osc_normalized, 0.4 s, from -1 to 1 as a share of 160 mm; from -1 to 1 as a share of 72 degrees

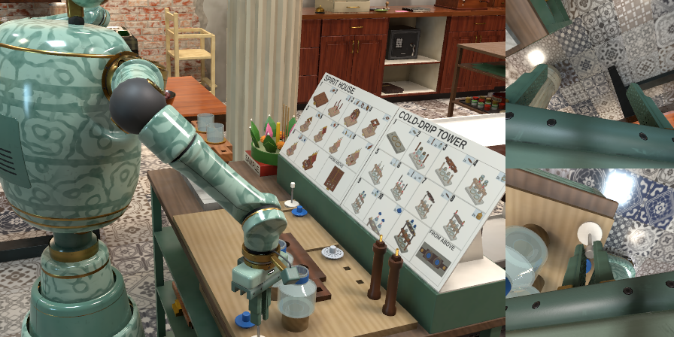R 14 -640 851, 1 0 -100, -100 -4 -1, 12. L 375 397 1064, 0 0 -100, -43 90 0, 110. Base. Camera -686 -1237 1520, 69 62 -37, 67 -74 2

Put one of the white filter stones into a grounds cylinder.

[0.058, 0.057, 0.275, 0.005, 0.004, 0.014, 0.85, 0.000, 0.000, 0.000, 0.000, 0.000, 0.000, -1.00, 0.000, 0.000, 0.000]
